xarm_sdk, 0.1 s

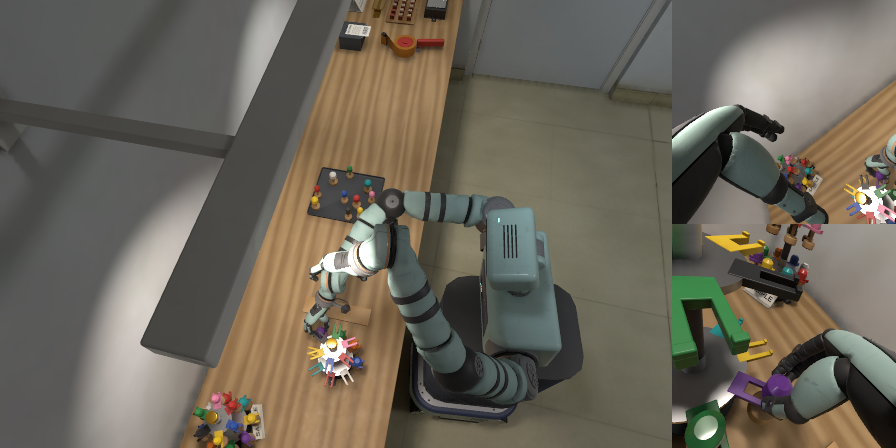R 577 88 112, -23 31 -92, 87 48 -6, 21, tips 12 22 104, 18 54 105, 4 57 106. L 487 113 641, 0 0 -100, -100 0 0, 81, tips 13 10 103, 18 -89 104, 3 -90 105. Base. Camera 405 470 1498, 11 -49 -87, -99 -11 -6
right.set_servo_cartesian([577.2, 88.3, 111.8, -176.5, -22.3, 117.6])
right.set_gripper_position(216)
right.move_thumb(11.6, 22.3, 104.4)
right.move_index(17.5, 54.3, 105.3)
right.move_middle(3.6, 56.6, 105.6)
left.set_servo_cartesian([486.9, 112.7, 640.5, -180.0, 0.0, -90.0])
left.set_gripper_position(850)
left.move_thumb(12.7, 10.3, 103.3)
left.move_index(17.8, -89.0, 104.3)
left.move_middle(3.4, -89.5, 105.2)
base.move(0.0, 0.0, 0.0)

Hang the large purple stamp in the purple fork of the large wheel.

right.set_servo_cartesian([568.3, 96.7, 112.4, -176.5, -22.3, 116.7])
right.set_gripper_position(59)
right.move_thumb(12.5, 32.7, 102.1)
right.move_index(17.1, 46.8, 103.3)
right.move_middle(3.8, 53.4, 104.8)
left.set_servo_cartesian([486.7, 112.9, 640.6, -180.0, 0.1, -90.0])
